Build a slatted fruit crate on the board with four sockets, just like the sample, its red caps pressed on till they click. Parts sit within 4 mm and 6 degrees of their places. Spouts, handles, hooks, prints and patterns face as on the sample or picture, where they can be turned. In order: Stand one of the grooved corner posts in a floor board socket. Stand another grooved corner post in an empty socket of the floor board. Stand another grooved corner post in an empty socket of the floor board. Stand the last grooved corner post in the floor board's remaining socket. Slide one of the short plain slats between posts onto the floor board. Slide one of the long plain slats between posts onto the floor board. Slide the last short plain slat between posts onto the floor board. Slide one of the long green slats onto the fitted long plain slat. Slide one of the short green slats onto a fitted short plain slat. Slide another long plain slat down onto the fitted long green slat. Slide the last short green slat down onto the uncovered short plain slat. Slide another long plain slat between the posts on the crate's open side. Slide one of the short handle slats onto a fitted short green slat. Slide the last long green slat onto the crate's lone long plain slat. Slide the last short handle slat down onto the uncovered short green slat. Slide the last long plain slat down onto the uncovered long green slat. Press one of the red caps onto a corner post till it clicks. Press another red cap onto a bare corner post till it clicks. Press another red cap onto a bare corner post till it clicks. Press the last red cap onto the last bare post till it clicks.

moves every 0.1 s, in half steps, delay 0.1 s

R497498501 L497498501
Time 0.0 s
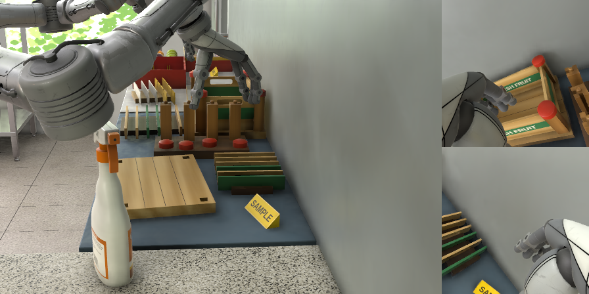C519 R504575530500600500590500544104t509490633i525612635m507613635r489613631e452550441 L468579655500600500410500456104t509510633i525388635m507387635r489387631e377555696

E490500
E466499
E432498
E400496
E381496
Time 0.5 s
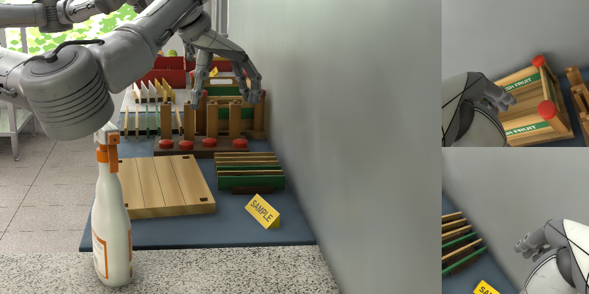C519 R504575530500600500590500544104t509490633i525612635m507613635r489613631e452550441 L468579655500600500410500456104t509510633i525388635m507387635r489387631e377555696

E379495
E395496
E426497
hold
hold
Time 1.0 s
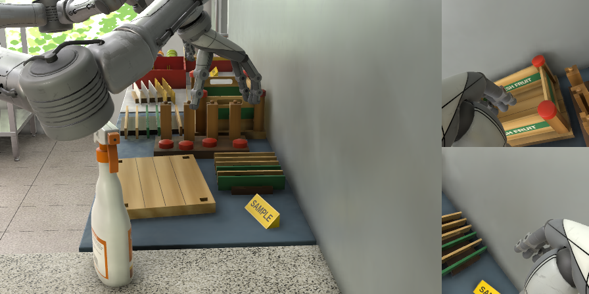C519 R504575530500600500590500544104t509490633i525612635m507613635r489613631e452550441 L468579655500600500410500456104t509510633i525388635m507387635r489387631e377555696

hold
hold
hold
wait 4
Re501498502 L496500501e500500500
Re501496502 Le498496501
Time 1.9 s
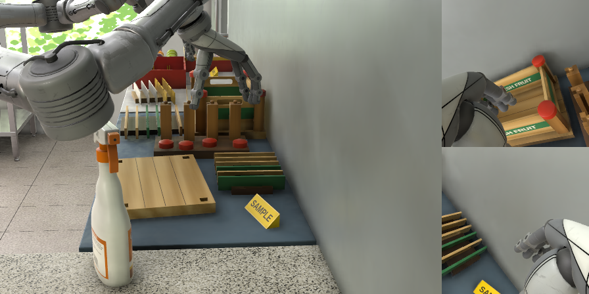C519 R504575530500600500590500544104t509490633i525612635m507613635r489613631e452550441 L468579655500600500410500456104t509510633i525388635m507387635r489387631e377555696

Re501494502 Le499496498
R496500501
Re500490500 Le499494498
Re499486498 Le497490499
Re497482499 L498498501e497486499
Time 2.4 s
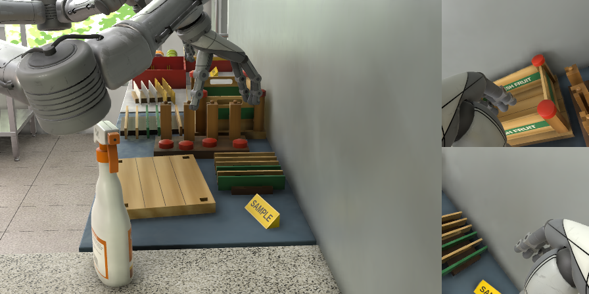C519 R504575530500600500590500544104t509490633i525612635m507613635r489613631e452548441 L468579655500600500410500456104t509510633i525388635m507387635r489387631e376554696

Re498486501 Le497490499
Re498486501 Le497488499
Re498484501 Le495486498
Re497482499 Le495486498
Re497480499 Le495486498
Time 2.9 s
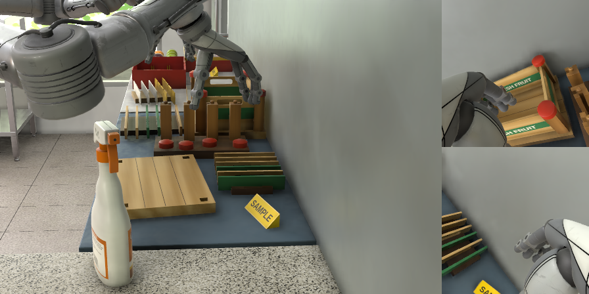C519 R504575530500600500590500544104t509490633i525612635m507613635r489613631e450541440 L468579655500600500410500456104t509510633i525388635m507387635r489387631e375549696

Re498482501 Le495486498
Re498482501 Le495484498
Re498482501 Le496486495
Re498482501 Le496484495
Re499482503 Le494484496
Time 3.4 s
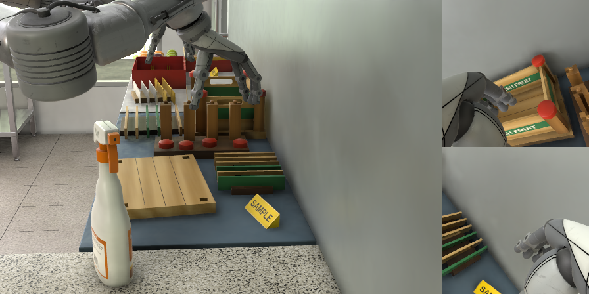C519 R504575531500600500590500544104t509490633i525612635m507613635r489613631e449535439 L468579655500600500410500456104t509510633i525388635m507387635r489387631e373544696

Re497482503 Le494484496
Re497480503 Le494482494
Re497480503 Le495480493
Re497480503 Le495480493
Re497480503 Le495480493
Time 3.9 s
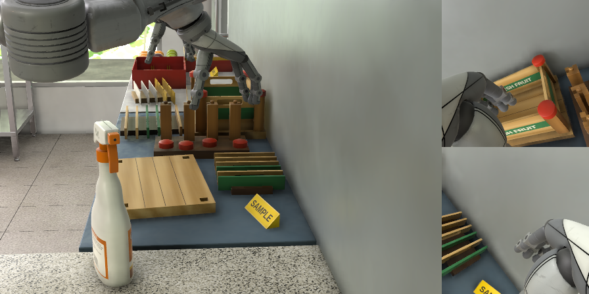C519 R504575530499600500590500544104t509490633i525612635m507613635r489613631e448530439 L468579655500600500410500456104t509510633i525388635m507387635r489387631e372540695

Re498482505 Le495480493
Re498482505 Le495482493
Re498484505 Le495482493
Re498484505 Le495482493
Re498484505 Le497482492
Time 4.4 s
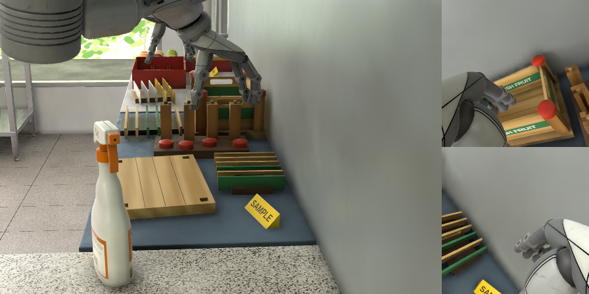C519 R504575530500600500590500544104t509490633i525612635m507613635r489613631e446524439 L468579655499600500410500456104t509510633i525388635m507387635r489387631e370534693

Re498484505 Le497482491
Re496484506 Le497480491
Re496484508 L496498501e497480491
Re498488507 Le497484492
R497496499e498490505 Le500488494
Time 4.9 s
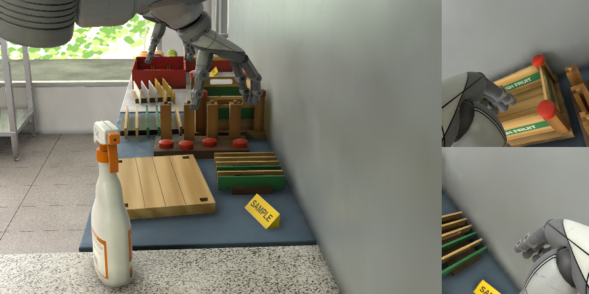C519 R504575530500600500590500544104t509490633i525612635m507613635r489613631e444519440 L468579655500600500410500456104t509510633i525388635m507387635r489387631e368529691

Re499494504 Le500490494
Re500494506 L498496501e501492496
R496496501 Le501494496
hold
hold
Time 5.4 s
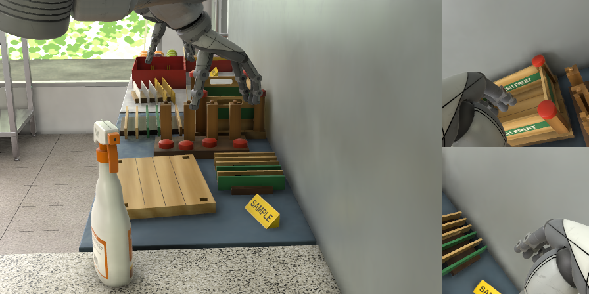C519 R504575530500600500590500544104t509490633i525612635m507613635r489613631e444517440 L468579655500600500410500456104t509510633i525388635m507387635r489387631e368527690

hold
hold
B501500499
B507504492
B519510479
B531517466
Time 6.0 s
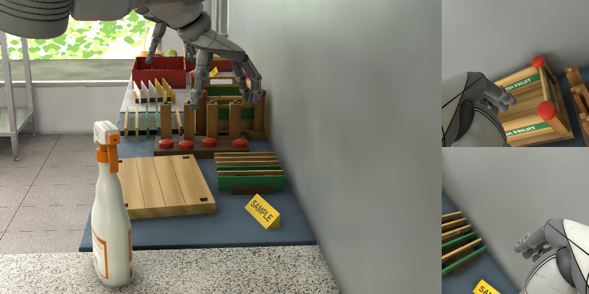C519 R504575529500600500590500544104t509490633i525612635m507613635r489613631e444517440 L469578655500600500410500457104t509510633i525388635m507387635r489387631e370527691

B539520458
B541521456
L498498501 B537518460
B527514470
B513507485
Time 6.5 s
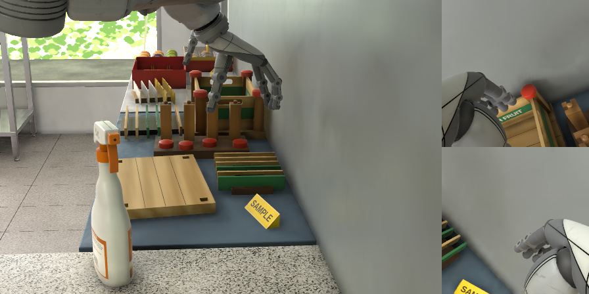C519 R515576523499600500596501529104t509490633i525612635m507613635r489613631e439517443 L499580652499600500404499471104t509510633i525388635m507387635r489387631e407527702

hold
R489494497
hold
hold
hold
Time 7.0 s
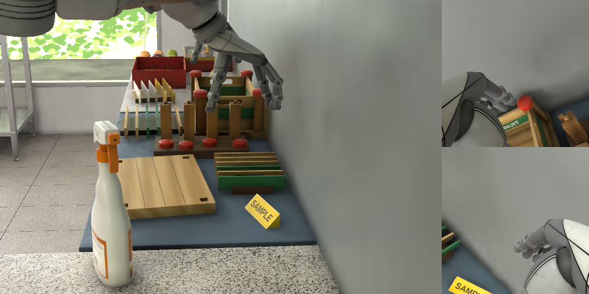C519 R513575520500600500596500528104t509490633i525612635m507613635r489613631e439517443 L500578650500600501404500473104t509510633i525388635m507387635r489387631e408527702

hold
hold
hold
hold
hold
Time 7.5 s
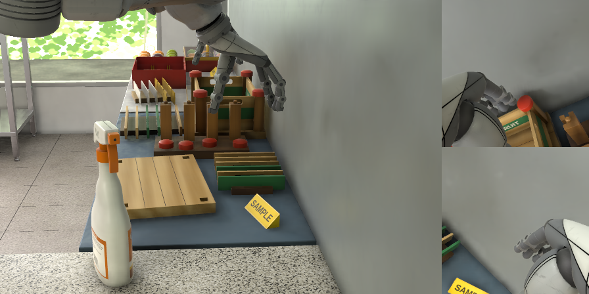C519 R514575521500600500596500528104t509490633i525612635m507613635r489613631e439517443 L501578650500600500404500473104t509510633i525388635m507387635r489387631e408527702

E505503
E526512
E558526
E591540
E613550
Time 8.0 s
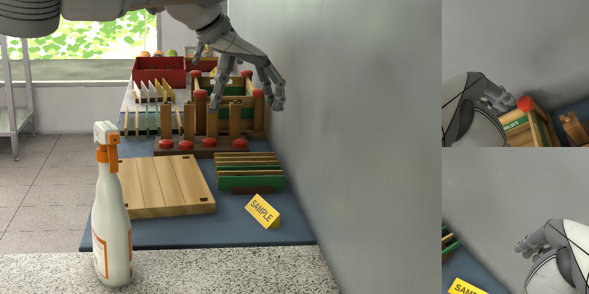C519 R515575521500600500596500528104t509490633i525612635m507613635r489613631e439517443 L501579650500600500404500473104t509510633i525388635m507387635r489387631e408527702

E618552
E604546
E574532
hold
hold
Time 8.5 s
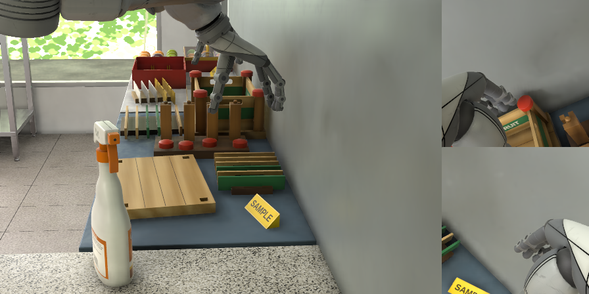C519 R515575521500600500596500528104t509490633i525612635m507613635r489613631e439517443 L501579650500600500404500473104t509510633i525388635m507387635r489387631e408527702

hold
hold
hold
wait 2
R495498503
R492498509506502501500
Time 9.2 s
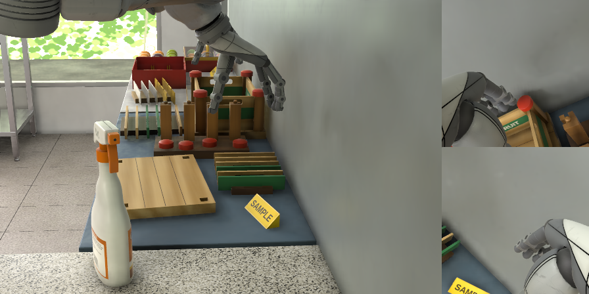C519 R514575521500600500596500528104t509490633i525612635m507613635r489613631e439517443 L501579650500600500404500473104t509510633i525388635m507387635r489387631e408527702

R484496519515506505500e498504500
R476494530527512509500e496502499
R468492541538516515500e493504497
R462488552549522521500e489506496
R458478559558528527500e487506493
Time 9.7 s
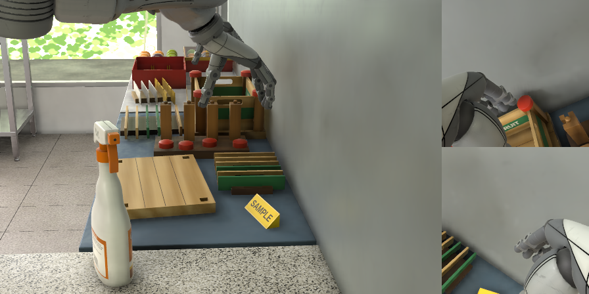C519 R508574531491596528598505517104t509490633i525612635m507613635r489613631e437517442 L501579650500600500404500473104t509510633i525388635m507387635r489387631e408527702

R455466565567534533500e483506493
R455454565574542540500e479506490
R462440560580548550500e478506490
R470428551587554559500e476504487
R485418536593560566500e472504487
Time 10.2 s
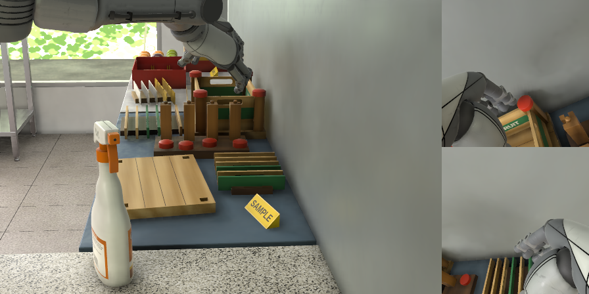C519 R498559549485549586591542492104t509490633i525612635m507613635r489613631e431517438 L501579650500600500404500473104t509510633i525388635m507387635r489387631e408527702

R501412518598566575500e470504486
R519414495600568584500e468506486
R536420472605572591500e468508488
R550428450608574596500e470506488
R560442432612574598500
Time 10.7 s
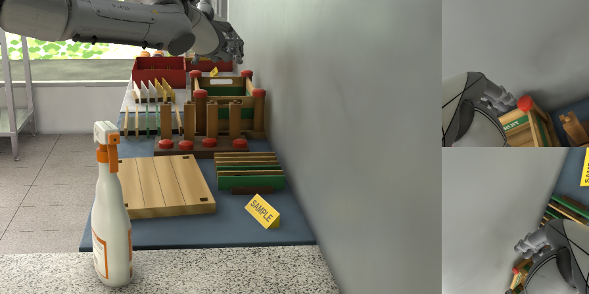C519 R505536548533474591539591511104t509490633i525612635m507613635r489613631e425517435 L501579650500600500404500473104t509510633i525388635m507387635r489387631e408527702

R564460416615574601500
R560480409619574602500
R550504408620574600500
R537530411616572597500e490504498
R519552420611570594500e494496497
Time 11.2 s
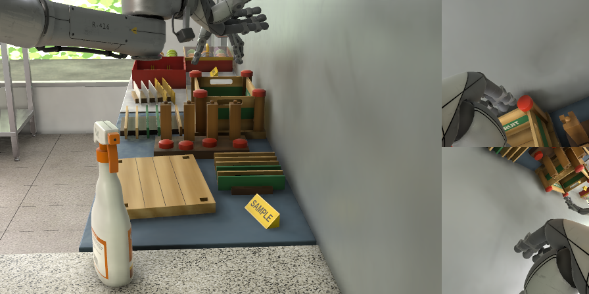C519 R525533519600493503500539592104t509490633i525612635m507613635r489613631e417517432 L501579650500600500404500473104t509510633i525388635m507387635r489387631e408527702

R499568431603570590500
R480580443594570587500e492504499
R466582455585570581500e494504499
R453580467575568575500e496502499
R445576478564564569500e496502499
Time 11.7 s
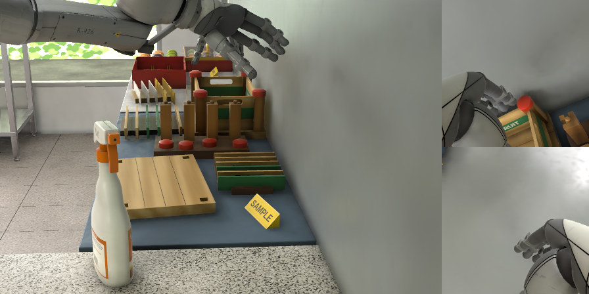C519 R519557504562575476556479580104t509490633i525612635m507613635r489613631e414517431 L501579650500600500404500473104t509510633i525388635m507387635r489387631e408527702

R441568487553558563500e498500500
R440558493545552555500e500500500
R443546498536546547500
R449536499525540539500e502500500
R459526501519530530500e502498500
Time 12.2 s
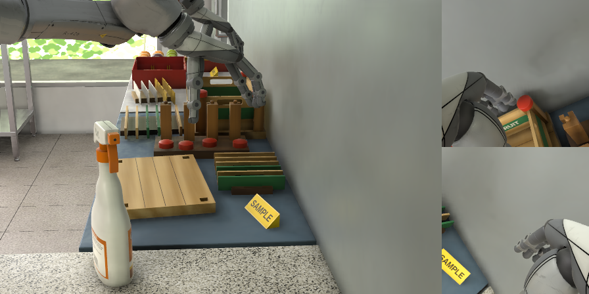C519 R502574502511599494592492538104t509490633i525612635m507613635r489613631e412517430 L501578650500600500404500473104t509510633i525388635m507387635r489387631e408527702

R469516502512520523500e504498501
R481508503508512514500e506500501
R491502502
hold
hold
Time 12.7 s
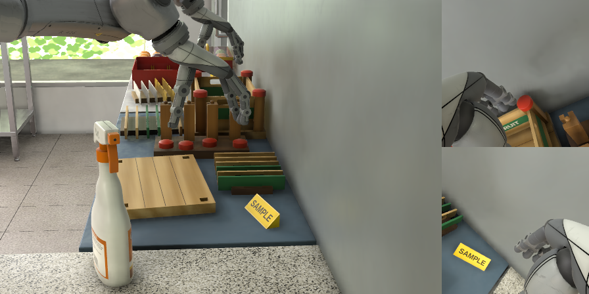C519 R498576502500600500596500528104t509490633i525612635m507613635r489613631e412517430 L501579650500600500404500473104t509510633i525388635m507387635r489387631e408527702

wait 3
R496496501
R496494501
hold
hold
R496498501
hold
hold
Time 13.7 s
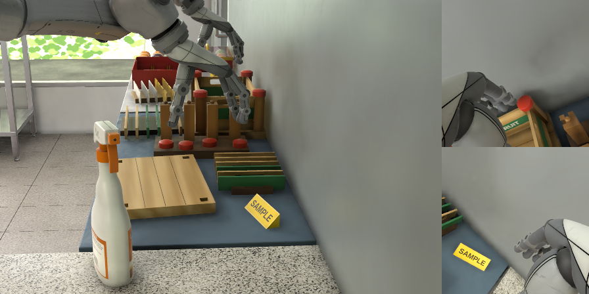C519 R497576502500600500596500528104t509490633i525612635m507613635r489613631e412517430 L501579650500600500404500473104t509510633i525388635m507387635r489387631e408527702

Rr499483501
Rr499454491
Ri501500500r500435460
Rr501453443
Rr502481455
Rr501498480
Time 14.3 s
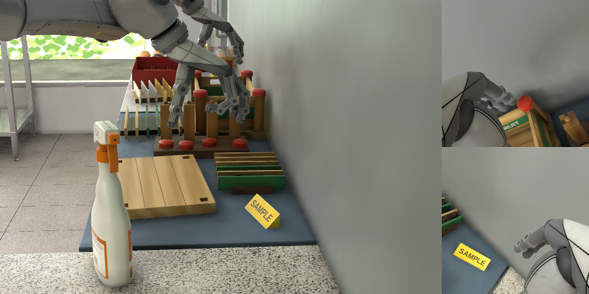C519 R497576502500600500596500528104t509490633i526612635m507613635r488543583e412517430 L501579650500600500404500473104t509510633i525388635m507387635r489387631e408527702

Rr500500494
hold
hold
Lr499517501
Lr499546491
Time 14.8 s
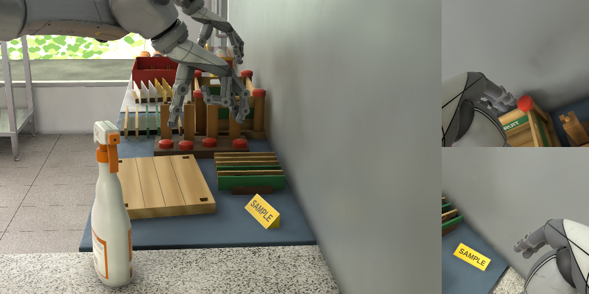C519 R497576502500600500596500528104t509490633i526612635m507613635r489543572e412517430 L501579650500600500404500473104t509510633i525388635m507387635r488392632e408527702

Li501500500r500565460
Lr501547443
Lr502519455
Lr501502480
Lr500500494
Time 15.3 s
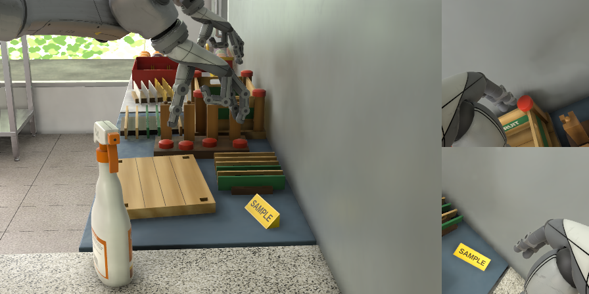C519 R497576502500600500596500528104t509490633i526612635m507613635r489543572e412517430 L501579650500600500404500473104t509510633i526388635m507387635r489457575e408527702

hold
L490494498500510500500
L481492492500524500500t500497501i500502501m500501500
L470496488500542498500t501494501i500505501m500505500
L458506484498556498500t501491501i500508501m500508500
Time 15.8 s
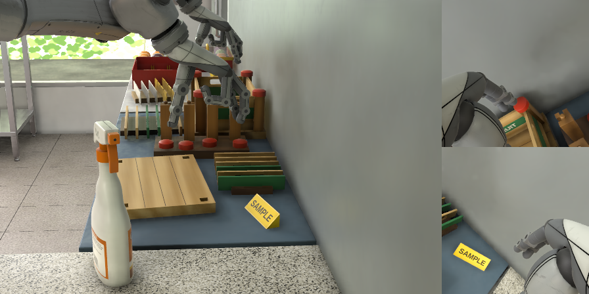C519 R497576502500600500596500528104t509490633i526612635m507613635r489543572e412517430 L498578649500600501401500489100t509507634i526391636m507389635r489457572e405525706

L455516481498562500500t502490500i500508499m500510500
L455520479498564500500t502491499i500503498m500510500e474468530
L455520479498564500500t501491500i500502498m500510500e483460527
L455522481498564500500t501491500i500503499m500510500e492456523
L455524479498564500500t502490500i500507500m500511500
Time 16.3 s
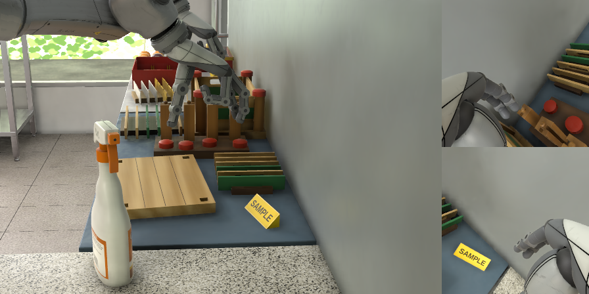C519 R497576502500600500596500528104t509490633i526612635m507613635r489543572e412517430 L487583644501600501408501539075t511493634i526400636m506404635r489457572e399519712

L455522479498564500500t502490500i500510500m500511500
L455522479498564500500t502490500i500510500m500511500
L455522479498564500500t501493500i500511500m500505500
L455522479498566502500t500498500i500510500m500504500
L455524479498564502500t500498500i500505500
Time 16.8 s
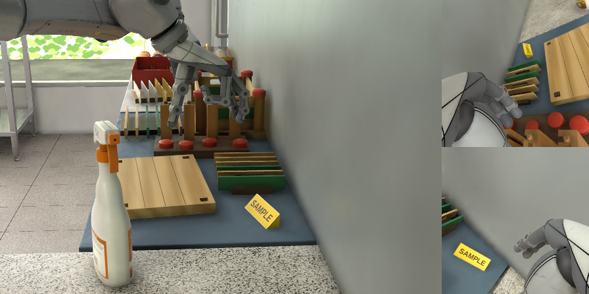C519 R497576502500600500596500528104t509490633i526612635m507613635r489543572e412517430 L475590637502600499450502587045t514479634i525417636m506419635r489457572e405502714

L459522480498562502500t499500500
L459520480500558502500t501488498i500506499m500506498r500499498
L468518484500544502500t500499500i500502500m500501500r501500500
L479520490498526502500
L489514496498512502500r500500501
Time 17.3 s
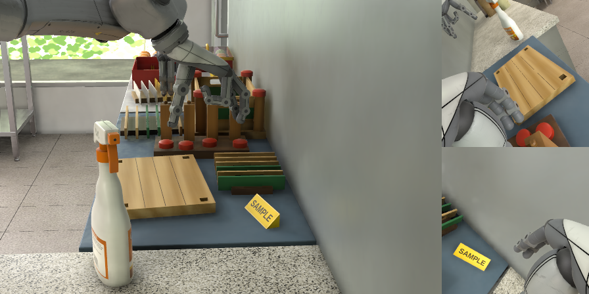C519 R497576502500600500596500528104t509490633i526612635m507613635r489543572e412517430 L467596633501600497491503600038t514476634i526422635m506422635r490457571e412500710

hold
R498498502
hold
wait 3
L495498503
hold
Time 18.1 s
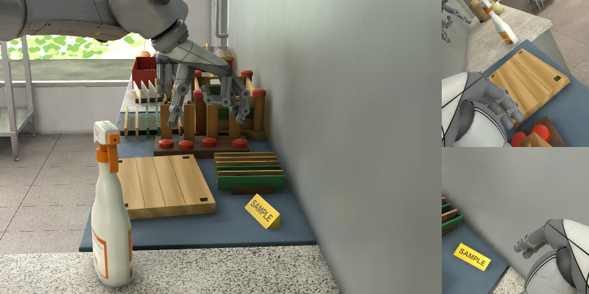C519 R497576502500600500596500528104t509490633i526612635m507613635r489543572e412517430 L466597633500600497493503600040t514478634i525421636m506421635r489456571e413500710

hold
L498498502
hold
L498504502
L498518502502500498500
L498532500
L498542502e508524487
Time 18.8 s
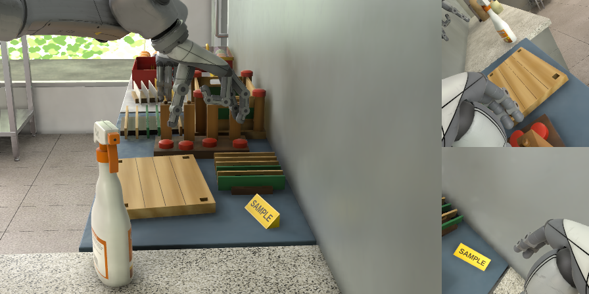C519 R497576502500600500596500528104t509490633i526612635m507613635r489543572e412517430 L466600633500600498493502600040t514478634i525421636m506421635r489456571e413503709

L498544502
L498538502
L498530502t501497500i500503500m500503500
L498520502t501493500i500507500m500506500
L498510500t502490500i500510500m500509500
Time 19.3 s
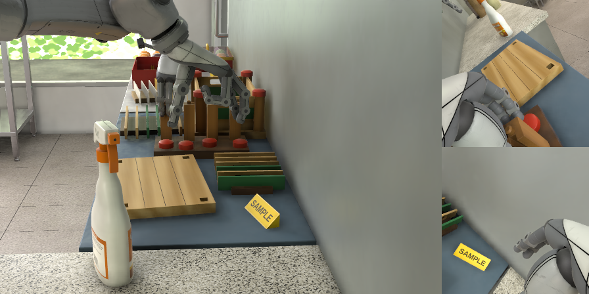C519 R497576502500600500596500528104t509490633i526612635m507613635r489543572e412517430 L466610633500600498493502600034t514475634i526425636m506424635r489456571e414509706

Lt502489500i500506500m500510500
Lt500499500i500506500m500505500
Lt501488497i499507498m500505498r500500499
Lt503471489i498514495m500512494r500500497
Lt505457480i497520492m499519490r500500497
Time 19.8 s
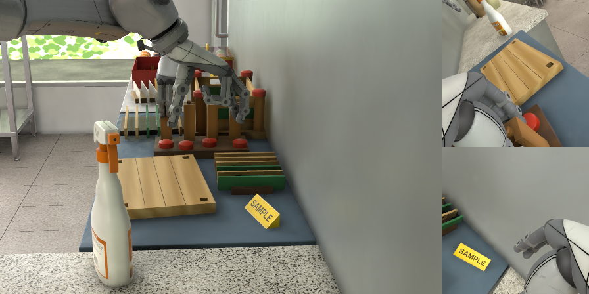C519 R497576502500600500596500528104t509490633i526612635m507613635r489543572e412517430 L466610633501600498493502600023t515470634i526431635m507430635r489456570e414509706

L496494501t505458480i497520492r500500497
L496482501t505459481i497522491m499521490r500500497
L496470499t503467487i497518494m500517493r500500497
L497462495t503470488i497517494m499515493r500500497
L496464479t503470489i497516495m498515494r500499497
